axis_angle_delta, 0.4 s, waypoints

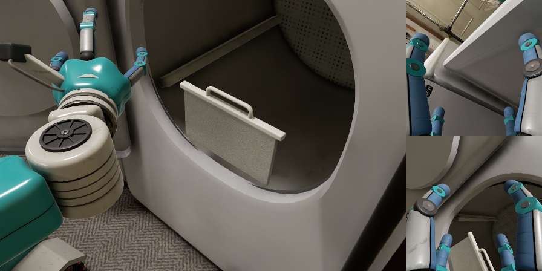R 286 -376 686, 78 63 -7, 63 -78 0, 90, tips 0 -48 129, 55 0 128, 0 55 128, -55 0 128. L 393 92 873, -30 -95 -7, -94 31 -13, 126, tips 0 73 123, 73 0 123, 0 -73 123, -73 0 123. Camera -7 -708 927, 64 37 -67, 51 -86 1

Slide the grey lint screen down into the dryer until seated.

right position: 0.0 0.0 0.0; gripper: 0.9; thumb: 0.0 5.6 -2.3; index: -3.2 0.0 -0.2; middle: 0.0 -3.2 -0.2; ring: 3.2 0.0 -0.2
left position: 0.0 0.0 0.0
